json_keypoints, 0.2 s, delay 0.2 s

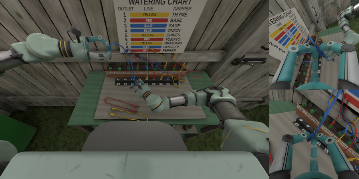R 523 -9 140, 85 42 -30, 43 -90 -6, 5, tips 0 -21 145, 5 2 146, -4 2 146. L 485 108 415, 31 -93 -20, -94 -33 7, 7, tips 0 25 131, 5 1 132, -5 1 132. Base. Head 0 53. Camera 100 1 632, 60 0 -80, 0 -100 0
{"right": {"points": [420.7, -60.4, 176.1, 517.9, 1.7, 140.8, 528.4, -20.6, 139.2], "thumb": [0.0, -21.2, 144.8], "index": [5.3, 1.5, 146.4], "middle": [-3.9, 1.8, 146.3]}, "left": {"points": [448.6, 219.3, 438.8, 472.6, 103.2, 415.5, 498.4, 112.2, 413.6], "thumb": [0.0, 24.8, 130.9], "index": [5.1, 1.4, 132.2], "middle": [-4.8, 0.8, 131.9]}, "base": [0.0, 0.0, 0.000], "head": [-0.002, 0.921]}

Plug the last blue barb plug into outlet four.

{"right": {"points": [507.5, -52.0, 156.4, 620.9, -16.2, 120.0, 622.9, -81.3, 120.4], "thumb": [0.0, 11.2, 123.5], "index": [-34.6, -20.3, 100.2], "middle": [35.6, -20.4, 99.5]}, "left": {"points": [480.8, 203.6, 336.8, 542.0, 98.6, 332.6, 572.3, 123.6, 331.0], "thumb": [0.0, 12.8, 124.8], "index": [-17.9, 10.9, 108.6], "middle": [18.2, 10.3, 108.9]}, "base": [0.0, 0.2, 0.000], "head": [0.000, 0.920]}
